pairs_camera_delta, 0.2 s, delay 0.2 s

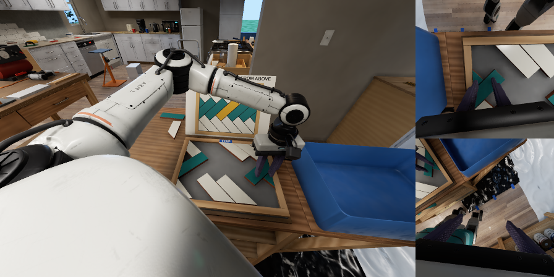R 320 193 62, 0 74 67, 70 48 -53, 128. L 204 123 509, 0 75 67, -100 2 -1, 39. Base. Head 46 42. Camera 494, 0 -74 -67

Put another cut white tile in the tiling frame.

R: position x=+0 y=+0 z=+0 | L: position x=-97 y=-38 z=+7 rotation rx=+0.1 ry=-26.1 rz=-22.6 grip=+20 | base forward=+0 left=+0 turn_left=+0.0
